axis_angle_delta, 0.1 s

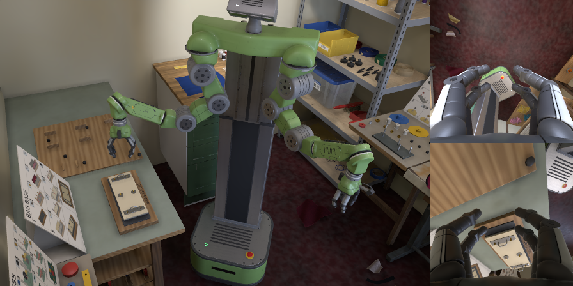R 257 -516 918, 14 5 -99, -31 95 0, 58, tips 18 -42 147, 18 31 147, -18 33 147, -18 -36 147. L 326 471 945, 0 0 -100, 85 -52 0, 40, tips 18 28 147, 18 -28 146, -18 -28 146, -18 28 146. Base. Camera 1499 196 2031, -78 -17 -60, -25 97 4

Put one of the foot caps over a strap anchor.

right position: -4.9 1.2 -0.8; rotation: -0.08 -0.62 -0.78 0.7; gripper: 4.0; thumb: 0.0 1.0 0.0; index: 0.0 -0.8 0.0; middle: 0.0 -0.9 0.0; ring: 0.0 1.3 0.0
left position: 0.0 0.0 0.0; gripper: 4.0; index: 0.0 0.0 0.0; middle: 0.0 0.0 0.0; ring: 0.0 0.0 0.0
base: 0.0 0.0 0.0
